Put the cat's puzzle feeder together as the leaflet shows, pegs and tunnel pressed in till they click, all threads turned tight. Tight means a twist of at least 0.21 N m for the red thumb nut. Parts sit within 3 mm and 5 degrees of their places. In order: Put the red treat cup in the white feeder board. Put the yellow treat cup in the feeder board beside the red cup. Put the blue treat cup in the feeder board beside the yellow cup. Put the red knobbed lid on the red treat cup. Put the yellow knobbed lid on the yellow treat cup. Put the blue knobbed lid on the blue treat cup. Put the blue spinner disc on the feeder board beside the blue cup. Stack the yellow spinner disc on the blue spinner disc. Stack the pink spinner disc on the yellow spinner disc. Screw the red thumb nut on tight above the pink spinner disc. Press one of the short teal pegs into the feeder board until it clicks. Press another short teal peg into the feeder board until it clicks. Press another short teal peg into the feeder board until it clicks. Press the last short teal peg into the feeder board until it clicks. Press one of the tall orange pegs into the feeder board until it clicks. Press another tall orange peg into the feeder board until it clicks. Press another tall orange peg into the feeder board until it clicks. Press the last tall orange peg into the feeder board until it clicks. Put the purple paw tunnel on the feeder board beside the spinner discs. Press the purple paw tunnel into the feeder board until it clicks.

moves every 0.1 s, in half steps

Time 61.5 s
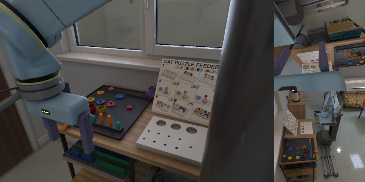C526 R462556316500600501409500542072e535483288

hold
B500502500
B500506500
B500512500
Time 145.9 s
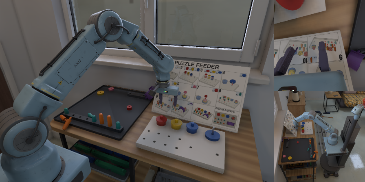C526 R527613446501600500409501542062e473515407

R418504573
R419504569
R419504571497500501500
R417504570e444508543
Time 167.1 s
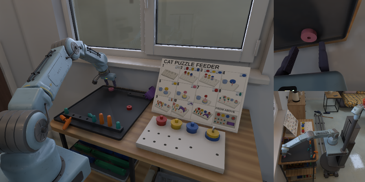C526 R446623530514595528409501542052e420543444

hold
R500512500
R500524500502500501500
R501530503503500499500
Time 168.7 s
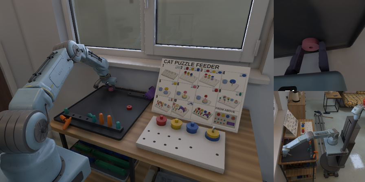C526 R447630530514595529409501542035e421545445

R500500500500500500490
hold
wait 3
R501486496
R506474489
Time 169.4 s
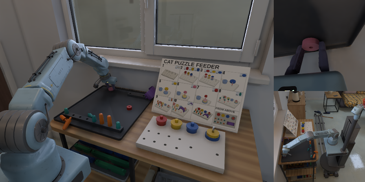C526 R448628529514594529409501542035e420544444

R519472466
R535480442
R548482423
R551482413
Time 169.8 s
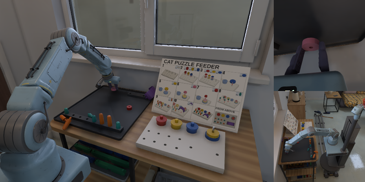C526 R456623516514594530409501542035e424531439

R556484411
R556484411
R557484413
R561484414
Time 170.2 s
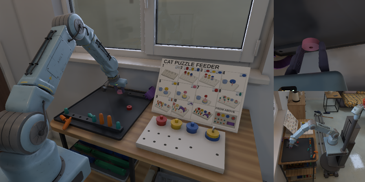C526 R468620496514594530409501542035e434517429

R562486417
R565488416
R566486418
R567488422
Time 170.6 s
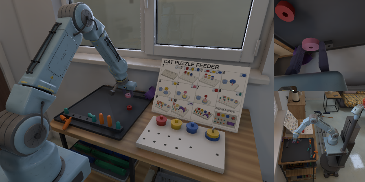C526 R483617478514595529409501542035e446509418

R568488423
R572488420
R571488422
R570490426
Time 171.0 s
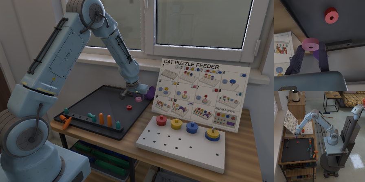C526 R498614461514595529409501542035e459504405

R573488422
R573490420
R574490425
R574488425e541496444
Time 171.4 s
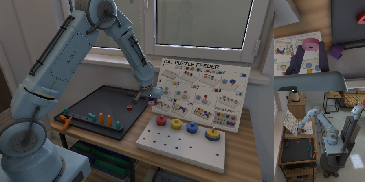C526 R513612446514595529409501542035e471502392

R574488425
R574490427
R578492426
R577492430
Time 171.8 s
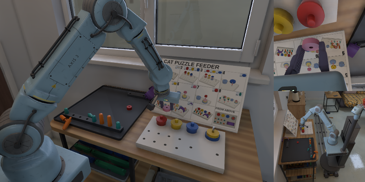C526 R531610427514595529409501542035e479502379

R578492432
R579492435
R584494432
R585494437
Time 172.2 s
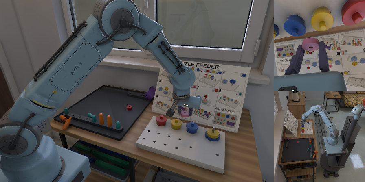C526 R549608412514595529409501542035e488506368

R587494437
R586494441
R580498446
R570502451
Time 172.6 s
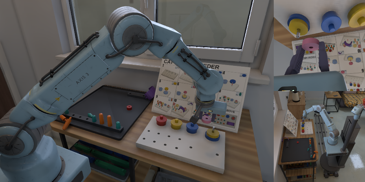C526 R566607401514595528409501542035e496514360

R546512466
R522520484
R507514498
hold
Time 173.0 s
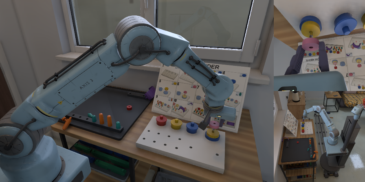C526 R572610396514595528409501542035e500519358

hold
hold
R500502500
R500506500
R501510503
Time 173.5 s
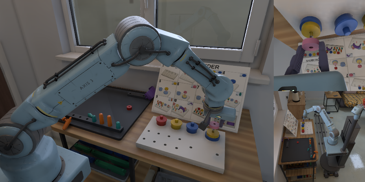C526 R572611396514595528409501542035e501519358

R499512502
R500512500
R500512500
R500512500
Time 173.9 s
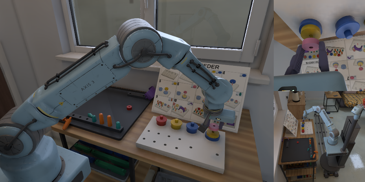C526 R573613397514595528409501542035e502521358

R500510500
R500510500
R500512500
R500512500
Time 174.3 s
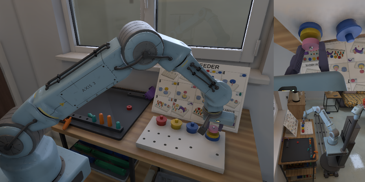C526 R572616397514595528409501542035e502522358

R500510500
R500510500
R500512500
hold
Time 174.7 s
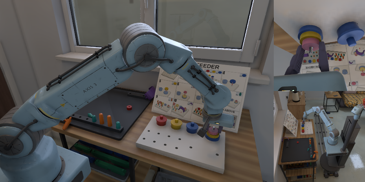C526 R572618397514595528409501542035e503523358

hold
R500500500
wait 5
R500500500500500500513
hold
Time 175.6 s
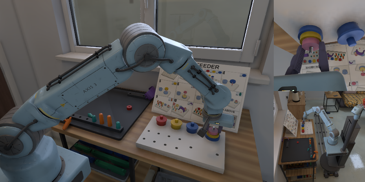C526 R572619397514595528409501542037e503523358

hold
hold
hold
R496496501
R495488503
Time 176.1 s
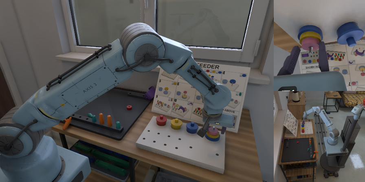C526 R572618397514595528409501542047e503523358

R497474503
R491470514497500501500
R476474536
R458486560495500503500
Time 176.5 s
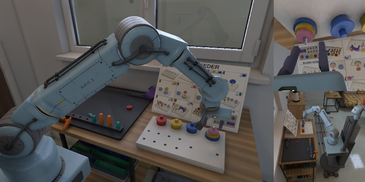C526 R569613401514595528409501542047e500519361

R446494571492500504500
R437500581492500504496
R433500579492500504500
R427502580491500503500
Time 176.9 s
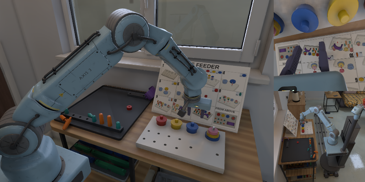C526 R556612418511597522409501542043e493514375

R423504576491500503500
R423504572492500504500
R419504569492500506500
R416504568490500505500
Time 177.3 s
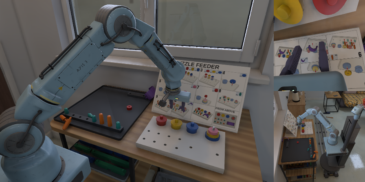C526 R539613434508598516409501542043e484511389

R414506565491500503500
R414508561492500504500
R410508560492498504500
R409510555492500504500
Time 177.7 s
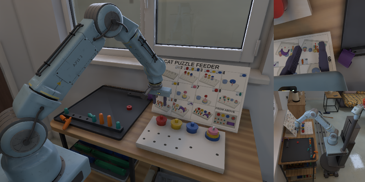C526 R519614448506599510409501542043e473510401

R406510552492500504500
R406510546491500503500
R403510543491500503500
R403512541492500504500
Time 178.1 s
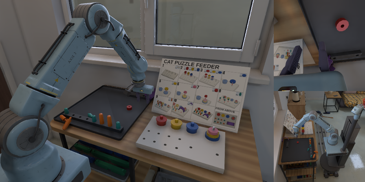C526 R498617458503600504409501542043e460509411

R412512533492500504500
R427516525
R455522515497500501500
R482522505
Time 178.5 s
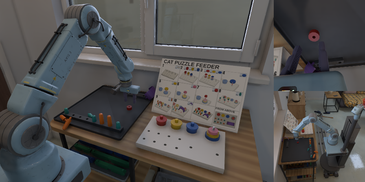C526 R482620464501600500410501543043e452510417

R495512503499500502500
hold
R500500500
hold
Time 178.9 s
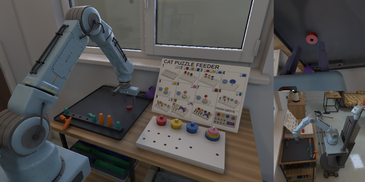C526 R482622464501600500409501543043e453511417

R500508500
R502522501
R503532499
R501536498
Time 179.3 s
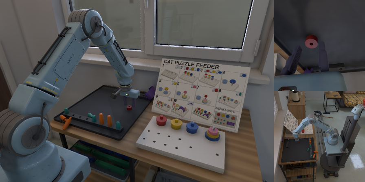C526 R482626464501600500409501542043e454514419

R501530498503500499500
R505518497
R508508496500500500500
hold
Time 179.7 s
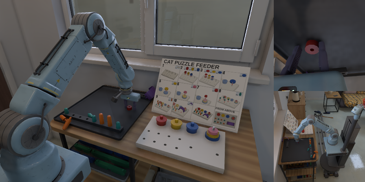C526 R483631464501600500409501542043e455516420

hold
R501498498500500500460
R500500500500500500460
R500500500500500500460
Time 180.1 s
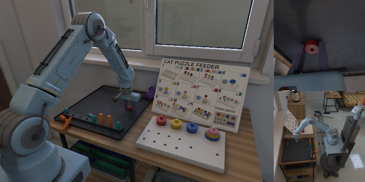C526 R483631464501600500409501542030e455516420

hold
hold
hold
hold
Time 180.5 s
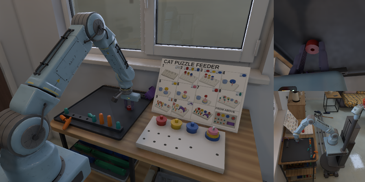C526 R483631464501600500409501542029e455516420

hold
R504486499
R511472497
R538468487
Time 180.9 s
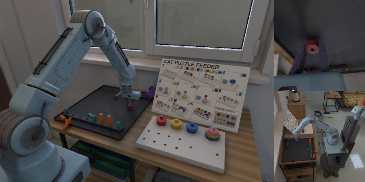C526 R485627463501600500409501542029e455514419

R564474478
R586476468
R594476463
R598478456
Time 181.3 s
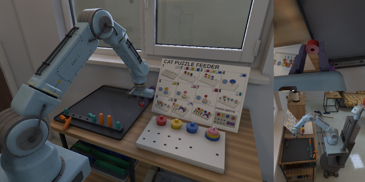C526 R504621456501600500409501542029e464513412

R595478452
R591478451
R592478447
R589482444
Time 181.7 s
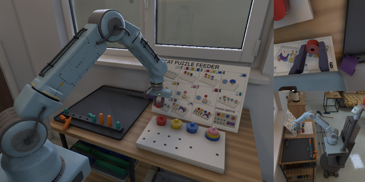C526 R522617446501600500409501542029e475514404

R586482441
R585482437
R584482434
R581484431
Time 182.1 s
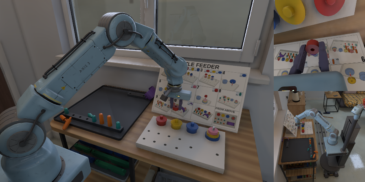C526 R543612430501600500409501542029e484516395

R577486428
R576486425
R575488421
R570488419
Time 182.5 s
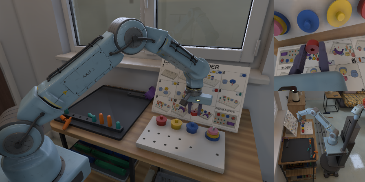C526 R560609413501600500410501543029e493520385

R566488418
R561492421
R551496430
R532510453
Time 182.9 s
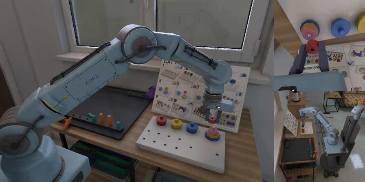C526 R572608397501600500410501543029e500524376

R515520478
R506516495
R501506498
hold
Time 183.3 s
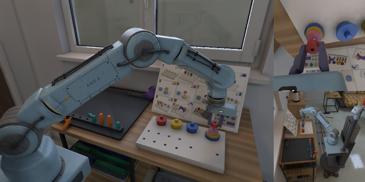C526 R573611395501600499410501543029e502527375

hold
hold
R500504500
R500510500
R500512500
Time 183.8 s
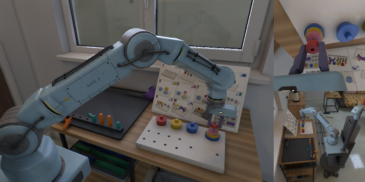C526 R573612395501600499410501543029e502527375

R500510500
R500510500
R500514500
R502512501
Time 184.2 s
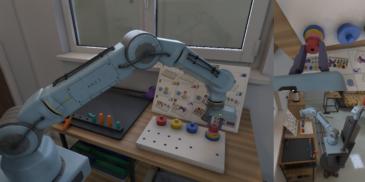C526 R573615395501600499410501543029e502528375

R500510500
R502508501
R502508501
hold
R502502501
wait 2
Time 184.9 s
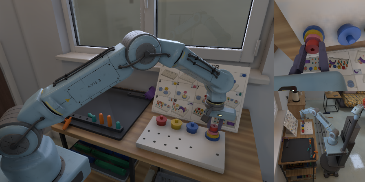C526 R573615395501600499410501543029e503529375

hold
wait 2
R503502503500530500500
R506502506500562500500
R510502509500586500500
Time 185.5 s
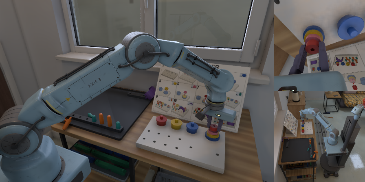C526 R574615396501600499427501568029e502529377

R512502508500602500500
R515502507500610500500
R516502503500608500500
R516502501500610500500
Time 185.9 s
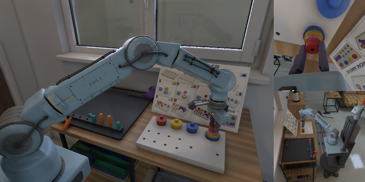C526 R576615397500600499501501600029e502533384

R517502499500612500500
R516502495500608500500
R515502492500608500500
R514502490500610500500
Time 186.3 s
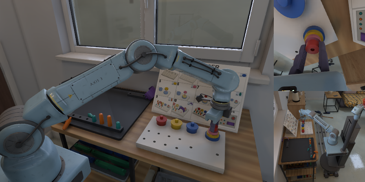C526 R579615396500600499575500566029e502538388

R510502488500610500500
R508502488500610500500
R506502487500610500500
R502502486500608500500
